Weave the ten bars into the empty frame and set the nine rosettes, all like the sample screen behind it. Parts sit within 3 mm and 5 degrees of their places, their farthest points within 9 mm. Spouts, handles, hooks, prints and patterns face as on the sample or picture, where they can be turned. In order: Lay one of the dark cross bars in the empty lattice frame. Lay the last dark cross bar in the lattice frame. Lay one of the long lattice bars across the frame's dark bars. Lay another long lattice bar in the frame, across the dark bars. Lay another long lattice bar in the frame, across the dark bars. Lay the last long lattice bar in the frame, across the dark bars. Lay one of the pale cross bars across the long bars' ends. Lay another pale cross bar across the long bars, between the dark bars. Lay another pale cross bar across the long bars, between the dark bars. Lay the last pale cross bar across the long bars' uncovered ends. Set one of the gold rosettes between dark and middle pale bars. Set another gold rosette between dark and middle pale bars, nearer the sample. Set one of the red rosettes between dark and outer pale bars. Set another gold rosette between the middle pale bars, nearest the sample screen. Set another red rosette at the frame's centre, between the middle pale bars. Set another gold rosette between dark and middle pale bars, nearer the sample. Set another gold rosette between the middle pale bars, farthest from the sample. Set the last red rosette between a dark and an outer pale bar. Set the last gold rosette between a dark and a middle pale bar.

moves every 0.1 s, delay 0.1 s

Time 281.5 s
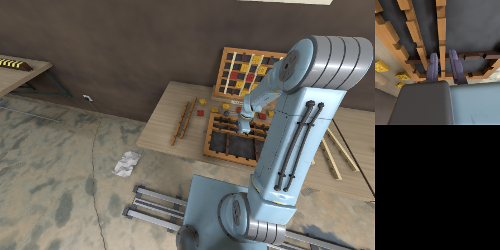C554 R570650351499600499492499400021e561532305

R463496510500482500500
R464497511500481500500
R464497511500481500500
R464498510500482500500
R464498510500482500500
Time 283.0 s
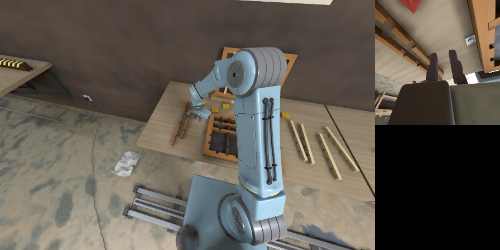C554 R508650369499600499586500449021e536542316

R466504510501483500500e486513510
R470503509500485500500
R477503507500488500500
R484502504500491500500
R490501502500495500500
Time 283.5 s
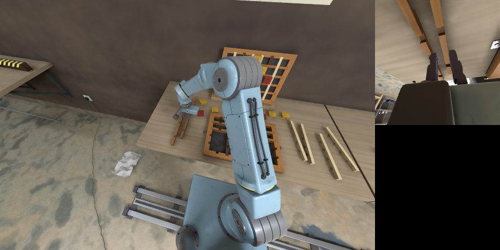C554 R494651373500600499596500471021e531548320

R494500502501498500500
R497500501500499500500
R499500500500499500500
hold
R500500500
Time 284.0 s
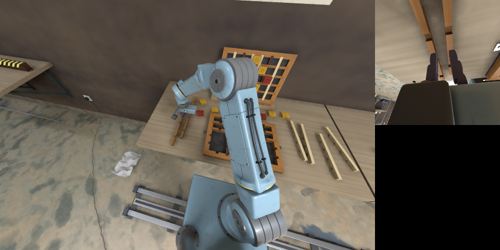C554 R491651373500600500597500475021e529549321

hold
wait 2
R496504501
R491508501
R487515502
R486519502
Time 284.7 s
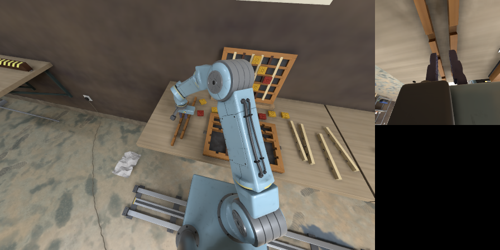C554 R488655374500600500597500475021e526552323

R490519502
R496515501
R500510500
R500506500
R500503500
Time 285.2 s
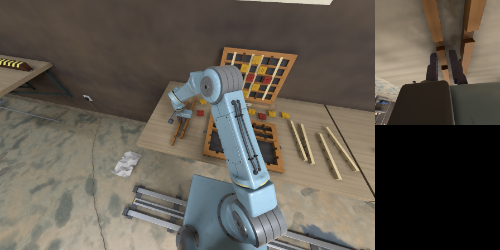C554 R486662374500600500597500475021e523557326

R500502500
hold
hold
R500500500500500500479
hold
hold
